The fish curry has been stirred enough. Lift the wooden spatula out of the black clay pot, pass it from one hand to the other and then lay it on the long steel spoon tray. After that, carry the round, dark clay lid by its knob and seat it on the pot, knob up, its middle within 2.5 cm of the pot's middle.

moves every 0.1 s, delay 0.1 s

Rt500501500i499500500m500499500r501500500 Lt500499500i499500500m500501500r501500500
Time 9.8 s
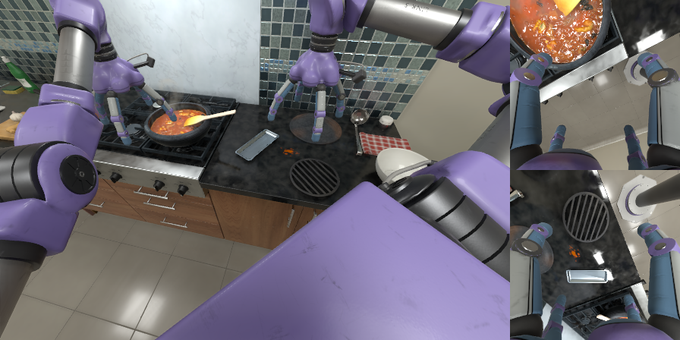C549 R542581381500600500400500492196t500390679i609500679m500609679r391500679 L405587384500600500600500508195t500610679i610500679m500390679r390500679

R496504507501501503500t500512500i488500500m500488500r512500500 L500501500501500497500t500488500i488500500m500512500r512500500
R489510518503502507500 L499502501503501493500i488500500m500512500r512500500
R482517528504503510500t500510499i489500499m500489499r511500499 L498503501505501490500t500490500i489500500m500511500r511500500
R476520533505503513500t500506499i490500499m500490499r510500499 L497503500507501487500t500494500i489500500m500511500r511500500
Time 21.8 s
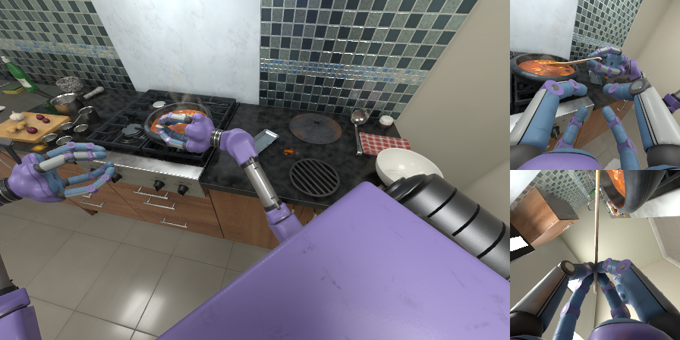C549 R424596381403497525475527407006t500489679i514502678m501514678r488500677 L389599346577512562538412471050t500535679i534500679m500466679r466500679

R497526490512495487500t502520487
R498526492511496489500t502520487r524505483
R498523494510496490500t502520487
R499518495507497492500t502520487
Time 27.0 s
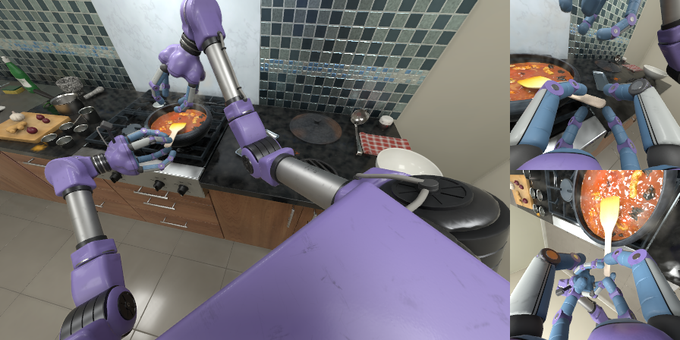C549 R429581402444583495561537430055t500463679i537500679m500537679r463500678 L421612380577517562544416469050t500535679i534500679m500466679r466500679

L500500500500500501500
hold
Lt500496500i495500500m500505500r505500500
hold
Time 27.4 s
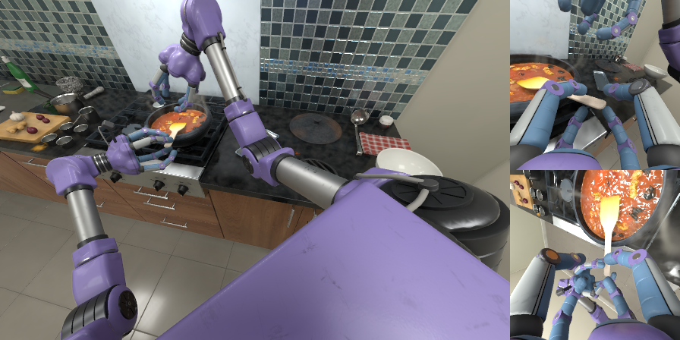C549 R429581402444583495561537430055t500463679i537500679m500537679r463500678 L421612380576517562544416469048t500534679i534500679m500466679r466500679

Lt500496500i495500500m500505500r505500500
Lt500496500i495500500m500505500r505500500
Lt500496500i495500500m500505500r505500500
Lt500496500i495500500m500505500r505500500
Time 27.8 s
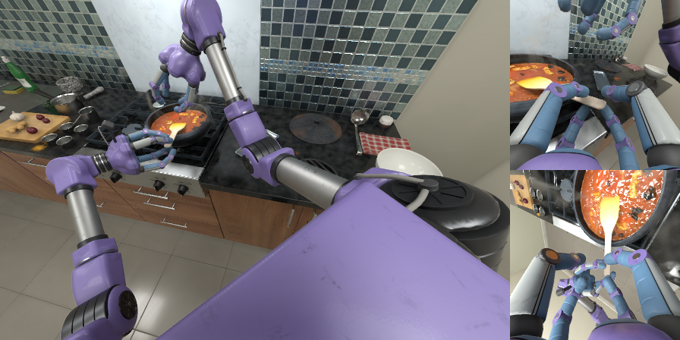C549 R429581402444583495561537430055t500463679i537500679m500537679r463500678 L421612380576517562544416469036t500528679i527500679m500473679r473500679

Lt500496500i495500500m500506500r506500500
Lt500496500i495500500m500506500r506500500
Lt500496501i494500500m500506500r506500500
Lt500496501i494500500m500506500r506500500
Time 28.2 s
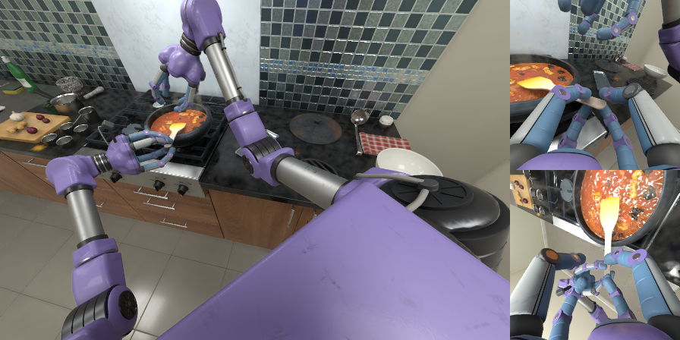C549 R429581402444583495561537430055t500463679i537500679m500537679r463500678 L421612380576517562544416469025t500524679i521500679m500479679r479500679

Lt500495500i494500500m500506500r506500500
Lt500494499i494500499m500506499r506500499
Lt500494499i494500499m500506499r506500499
Lt500495500i499500499m500502499r506500499
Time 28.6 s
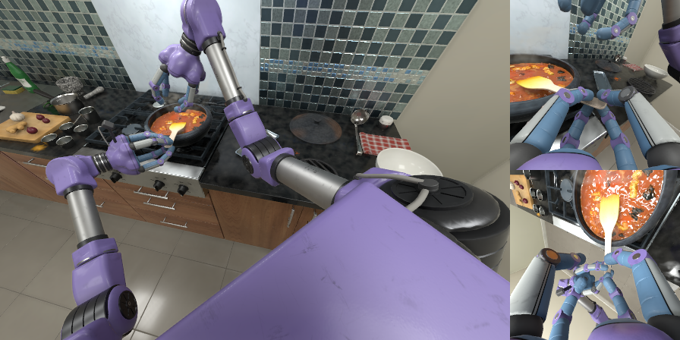C549 R429581402444583495561537430055t500463679i537500679m500537679r463500678 L421612380576517562544416469013t500517679i516500680m500485680r485500679

Lt500499500i497499499m500503499r503500499
Lt500493495i486499492m500513492r513500492
Lt500486491i475499485m500524485r523501485
Lt500482488i470499480m501529480r528501480
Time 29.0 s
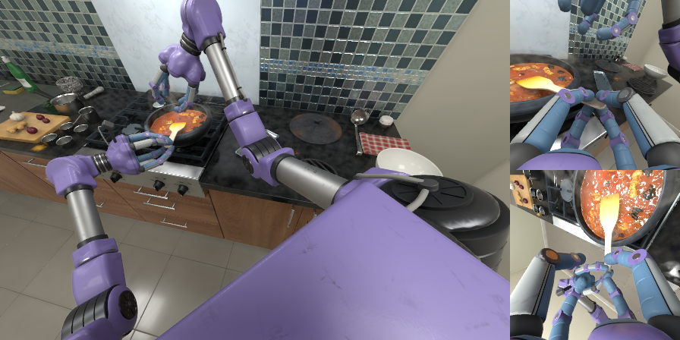C549 R429581402444583495561537430055t500463679i537500679m500537679r463500678 L421612380576517562544416469008t500515678i514501679m499487678r487500679

hold
Lm502526482
hold
hold
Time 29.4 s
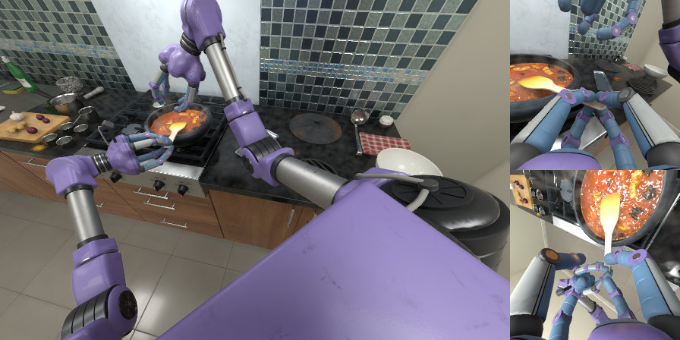C549 R429581402444583495561537430055t500463679i537500679m500537679r463500678 L421612380576517562544416469006t500514677i513502678m499488678r488500678

L500493500
L500486499501500501500
L499484499502502505500
L499486498502503508500i474497482
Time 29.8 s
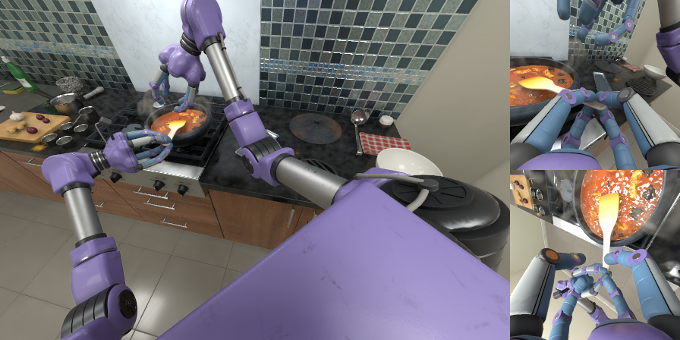C548 R429581402444583495561537430055t500463679i537500679m500537679r463500678 L421608379576519562547418467006t500514677i513502678m499488678r488500678

L499487498503504509500
L499488498503504509500
L499488498503505510500
L499488498503505510500
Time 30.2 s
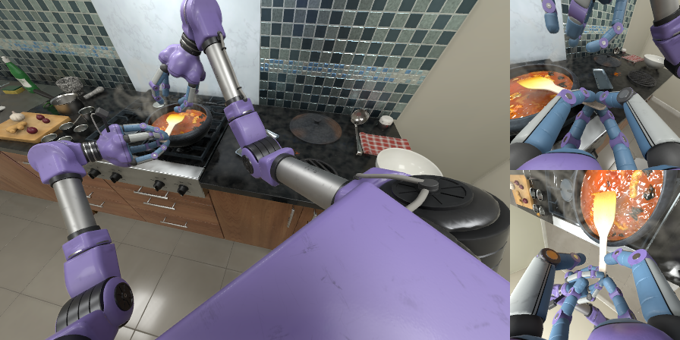C549 R429581402444583495561537430055t500463679i537500679m500537679r463500678 L421603378577527558555426461006t500514677i513501678m499488678r488500678

L499489498503504510500
L499489498503504510500
L500490498503504510500i473496482m503526482r527502481
L500490498504504510500
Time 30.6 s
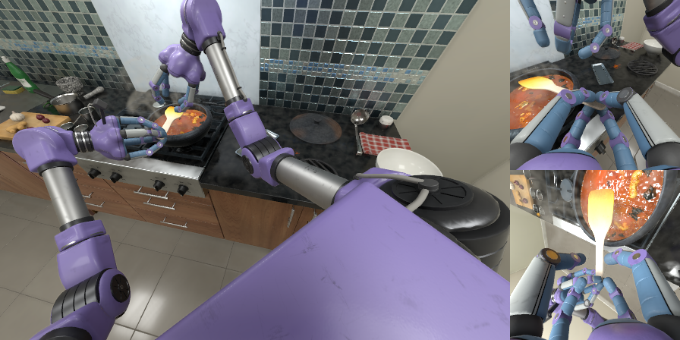C549 R429581402444583495561537430055t500463679i537500679m500537679r463500678 L420599377576536555563437454006t500514677i513501678m499488678r488500678

L500491497504504510500
L499491497503505510500
L499491498503505510500
L500491498503504510500
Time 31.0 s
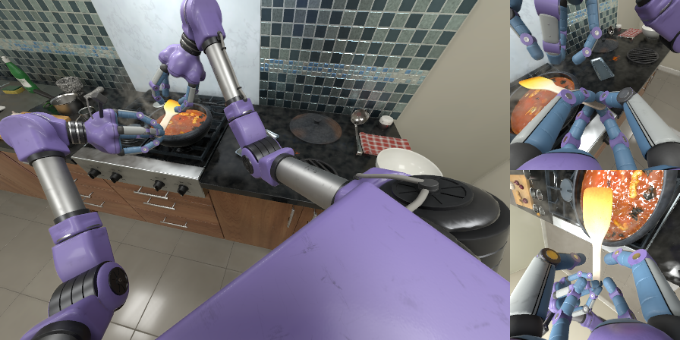C549 R429581402444583495561537430055t500463679i537500679m500537679r463500678 L420595376573544552568449447006t500514677i513501678m499488678r488500678

L500492498503503509500
L500493498502503508500i474495482m504526482
L499496499501502505500
hold
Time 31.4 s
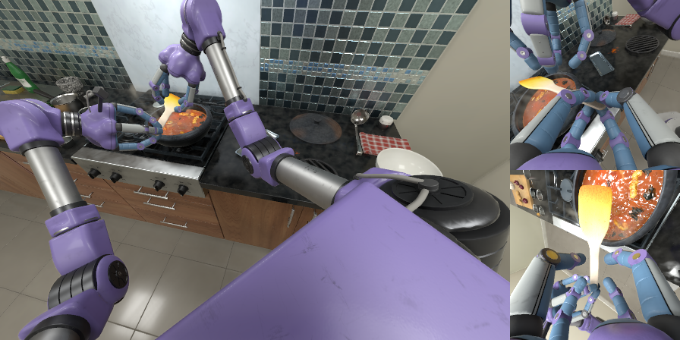C549 R429581402444583495561537430055t500463679i537500679m500537679r463500678 L420593375570550551571459443006t500514677i513501678m499488678r488500678

hold
hold
R494509500
R488518499500501499500
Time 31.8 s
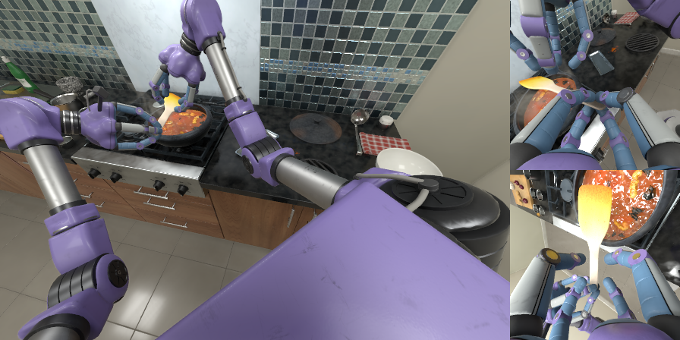C549 R429582402444583495561537430055t500463679i537500679m500537679r463500678 L420593375570550551571459443006t500514677i513501678m499488678r488500678

R484522498 L500500500i473494481r527503480
R485520498499500499500
R489517499
R491513499
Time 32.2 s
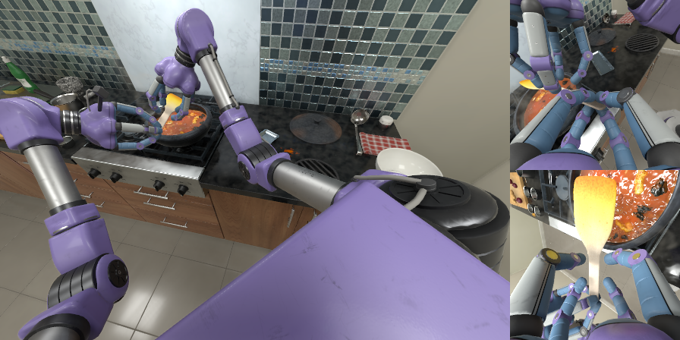C549 R423590401446584494561535429055t500463679i537500679m500537679r463500678 L420593375570550551571459443006t500514677i513501678m499488678r488500678

R495507499500501500500
hold
hold
Rt500505500i495500500m500495500r504500500
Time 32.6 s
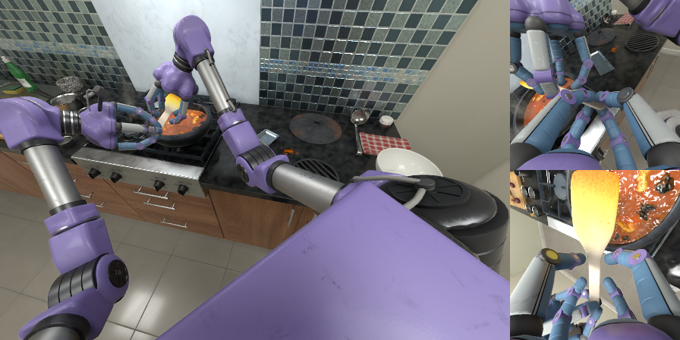C549 R421592401446584494561535429055t500463679i537500679m500537679r463500678 L420593375570550551571459443006t500514677i513501678m499488678r488500678

hold
Rt500505500m500495500r504500500
Rt500505500i495500500m500495500r504500500 Lt499485490i473493481m505526482r527504481
Rt500505500i495500500m500495500r504500500
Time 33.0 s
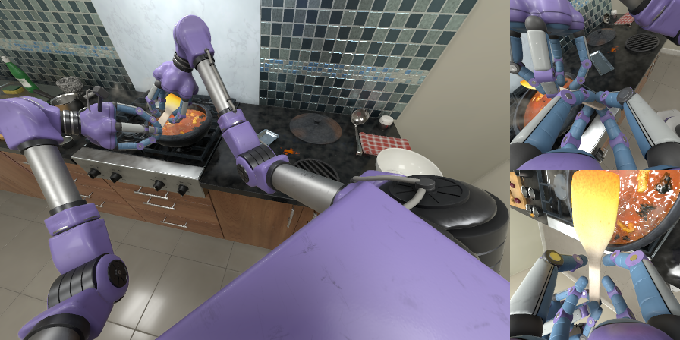C549 R421592401446584494561535429043t500469679i532500679m500532679r468500678 L420593375570550551571459443006t500514677i513501678m499488678r488500678

Rt500505500i495500500m500495500r504500500
Rt500500499i500500499m500494500r504500501
Rm500499499r504500500
Rt500498500i502500500r502500500
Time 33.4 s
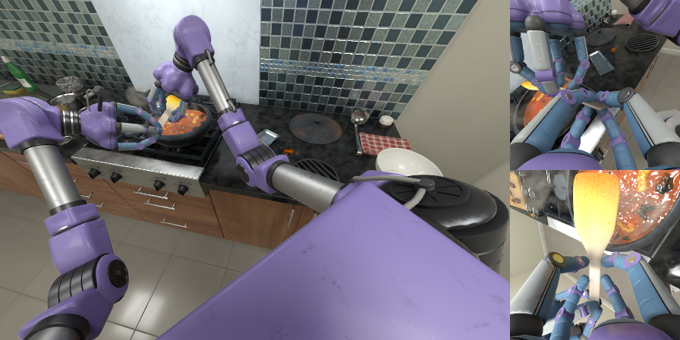C549 R421592401446584494561535429037t500471679i529500678m501527679r471500680 L420593375570550551571459443006t500514677i513501678m499488678r488500678

Rt500505499i495500499m499495498r504500498
Rt500506499i492500498m499493498r506500497
hold
Rm500495498r504501498
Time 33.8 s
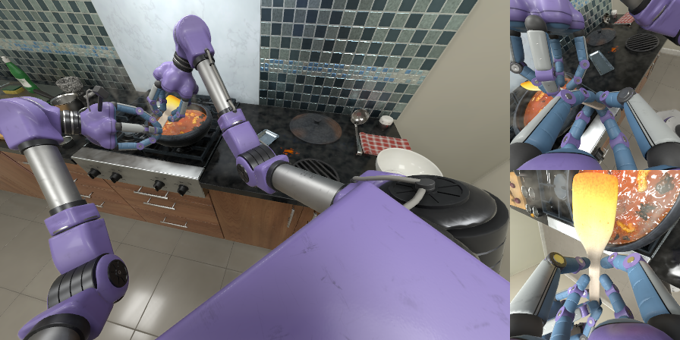C549 R421592401446584494561535429032t500474678i526501678m500525679r473499678 L420593375570550551571459443007t500514677i513501678m499488678r488500678

Lt499484491m507526482
hold
hold
Lt500492496i486496492m504514492r514502492
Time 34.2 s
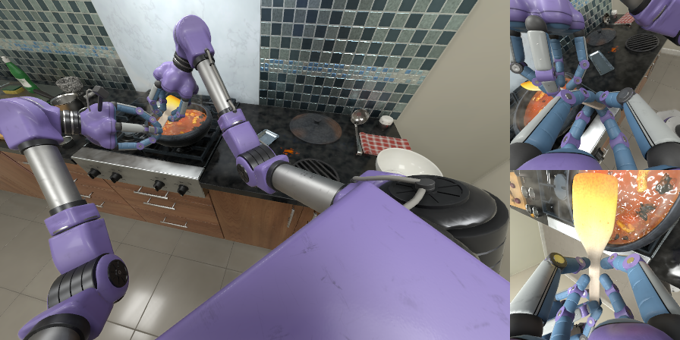C549 R421592401446584494561535429031t500474678i526501678m501525678r473499678 L420593375570550551571459443006t500514677i513501678m499488678r488500678

Lt500500499i499500500m500501500r501500500
Lt500502500i502500500m500498500r498500500
Lt500504499i504500499m500496499r496500499
Lt500511500i512499499m501487499r488500499
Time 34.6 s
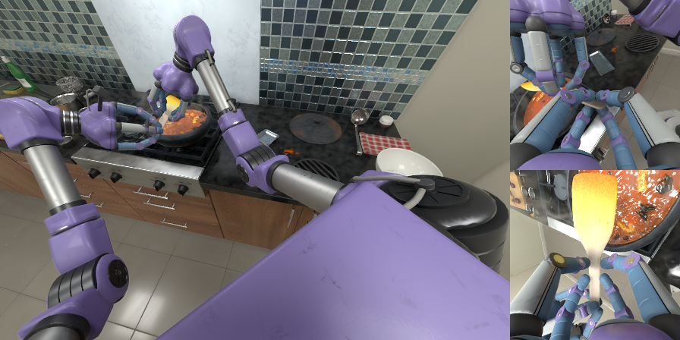C549 R421592401446584494561535429031t500474678i526501678m501525678r473499678 L420593375570550551571459443012t500517678i515502678m498485678r485499678

Lt500516501i518498500m502482500r482501500
Lt500512501i513499501m502486501r486501501
Lt500504501i506500501m501494501r493500501
Li501500501r499500501
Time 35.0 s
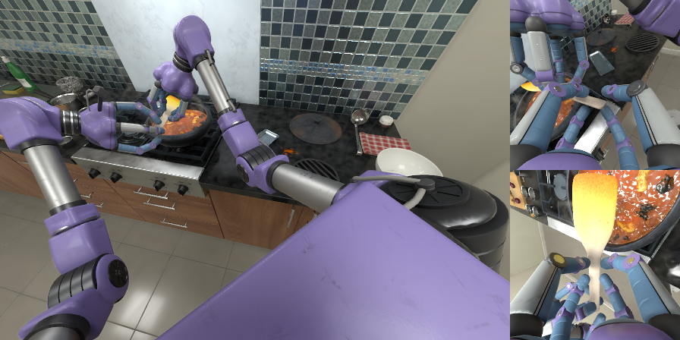C549 R421592401446584494561535429031t500474678i526501678m501524678r474499678 L420593375570550551571459443042t500531678i530500678m500470678r470500678

hold
Lt500499500
hold
hold
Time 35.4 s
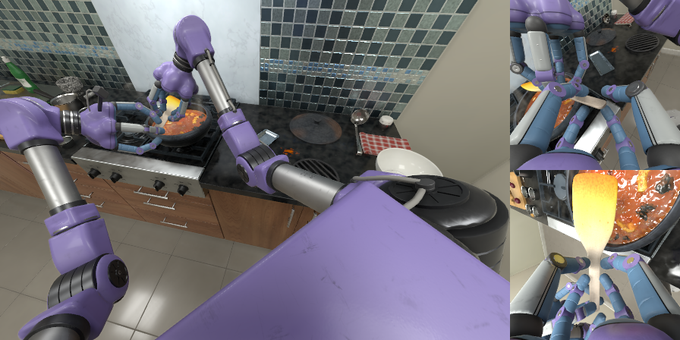C549 R421592401446584494561535429031t500474678i526501678m501524678r474499678 L420593375570550551571459443040t500530679i530500679m500470678r470500679

R513505501502503500500 L491493493t500505500i505500500m500495501r495500500
R527511503504507500500 L480485485
R539517504505510501500 L471479479i504500500m500496500
R545519504505512501500 L468478477
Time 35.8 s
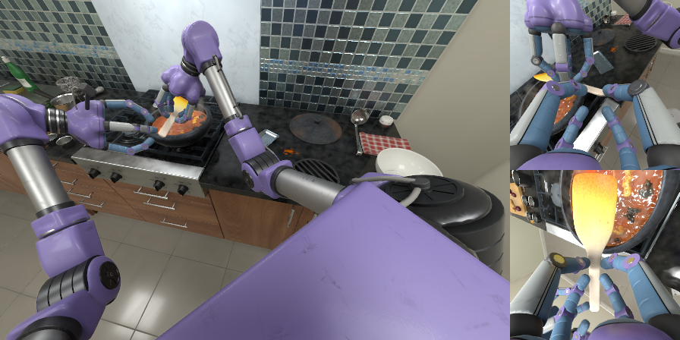C549 R431596403445583504554539425031t500474678i526501678m501524678r474499678 L413587370570550551571459443049t500534679i534500679m500466679r466500679

R548520504504512499500 L470479479
R549520505503513497500 L476482482
R549521506501513496500 L486490490
R550521506498513494500
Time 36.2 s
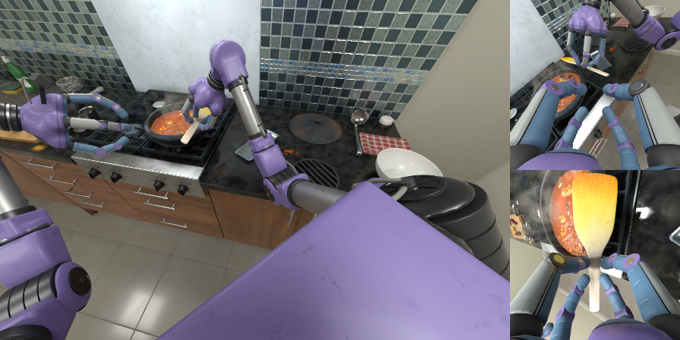C548 R452605405449584518540542418031t500474678i526501678m501524678r474499678 L402580363570550551571459443049t500535679i535500679m500466679r465500679

R550520506495513493500
R549520506494513492500
R549520507493513491500 L500500500
R548521507492513490500
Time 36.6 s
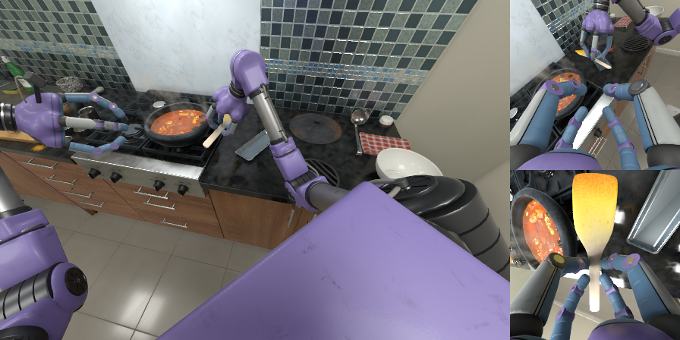C549 R473613408462590520527532409031t500474678i526501678m501524678r474499678 L402580363570550551571459443049t500535679i535500679m500466679r465500679

R547523508491513490500
R545526510491512490500
R536533514491511490500
R526539516492509490500
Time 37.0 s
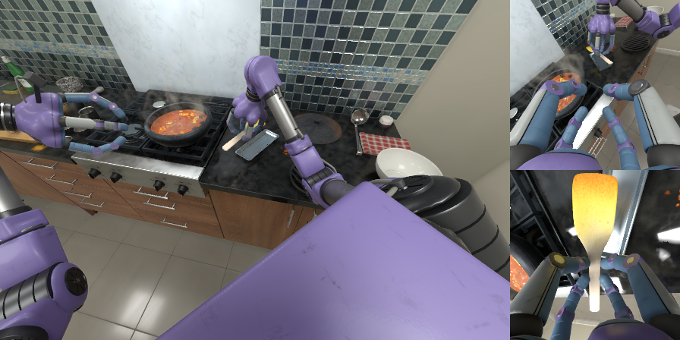C549 R492625412478597513513516402031t500474678i526501678m501524678r474499678 L402580363570550551571459443049t500535679i535500679m500466679r465500679

R516537516493506492500
R510531513494504494500
R504518508497502496500
hold
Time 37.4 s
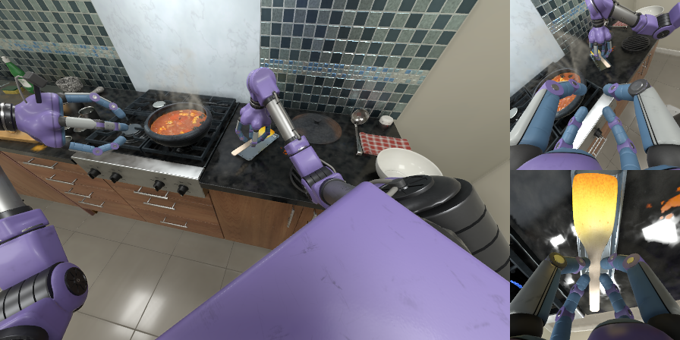C549 R498638417488599506507506400031t500474678i526501678m501524678r474499678 L402580363570550551571459443049t500535679i535500679m500466679r465500679

hold
hold
R499509500500500499500
R499517501499500498500
